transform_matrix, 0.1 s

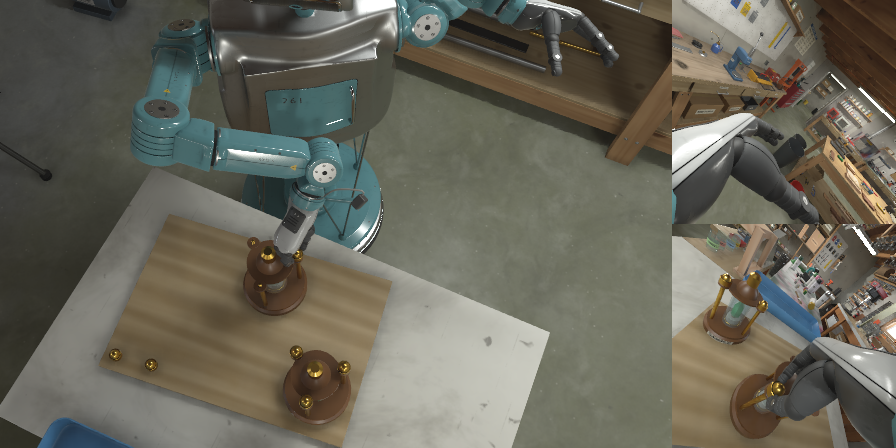R 504 -85 170, 0 0 -100, 68 -74 1, 12, tips 15 27 125, 15 64 125, 7 45 63. L 382 423 499, 96 22 -15, 25 -94 23, 96, tips 15 12 123, 21 -106 124, 4 -106 125. Camera 1025 -99 1437, -41 7 -91, 16 99 0
right matrix: 0.737 0.676 0.004 0.504 0.676 -0.737 -0.003 -0.085 0.001 0.005 -1.000 0.170; gripper: 0.012; thumb: 0.015 0.027 0.125; index: 0.015 0.064 0.125; middle: 0.007 0.045 0.063
left matrix: 0.092 0.248 0.964 0.382 0.257 -0.942 0.218 0.423 0.962 0.228 -0.151 0.499; gripper: 0.096; thumb: 0.015 0.012 0.123; index: 0.021 -0.106 0.124; middle: 0.004 -0.106 0.125

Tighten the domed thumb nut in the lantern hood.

right matrix: 0.445 0.895 -0.003 0.504 0.895 -0.445 -0.001 -0.085 -0.002 -0.003 -1.000 0.169; gripper: 0.016; thumb: 0.015 0.024 0.125; index: 0.015 0.068 0.125
left matrix: 0.092 0.249 0.964 0.382 0.257 -0.941 0.219 0.423 0.962 0.228 -0.151 0.499
